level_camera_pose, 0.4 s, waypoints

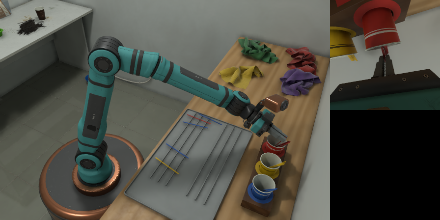R 467 840 769, 77 34 -54, 57 0 82, 5. Camera 977, 0 67 74, 100 0 0
R617710442577534446557500582005

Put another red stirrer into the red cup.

R613708444577534446557500582023
